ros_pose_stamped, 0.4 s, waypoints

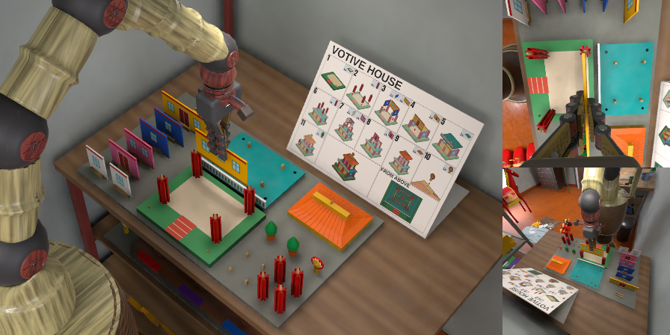R 586 20 181, -1 0 -100, 100 -6 -1, 3. Base. Camera -306 -777 1461, 52 41 -75, 62 -78 0
pose: {position: {x: 0.5863, y: 0.0204, z: 0.1815}, orientation: {x: -0.729, y: -0.685, z: 0.004, w: 0.002}}
gripper: {position: 0.0029}
base: {forward: 0.0000, left: 0.0000, turn_left: 0.000}

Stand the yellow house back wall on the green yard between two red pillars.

pose: {position: {x: 0.5875, y: 0.0206, z: 0.1517}, orientation: {x: -0.729, y: -0.685, z: 0.003, w: 0.002}}
gripper: {position: 0.0000}
base: {forward: 0.0002, left: 0.0001, turn_left: 0.000}
